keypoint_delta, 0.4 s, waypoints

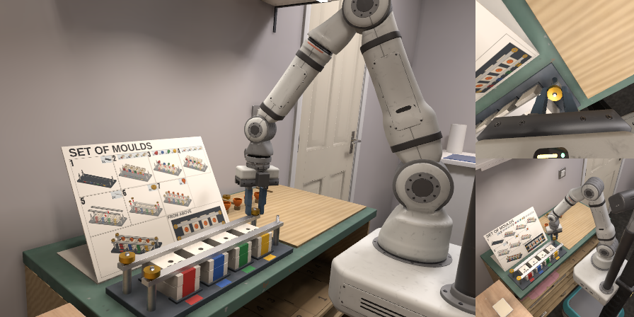R 66 315 930, 0 100 -1, 93 0 36, 27. Base. Camera 1286, 1 18 98, 100 -6 0

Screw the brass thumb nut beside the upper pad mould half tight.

R499499500511501539492500461 B500500500
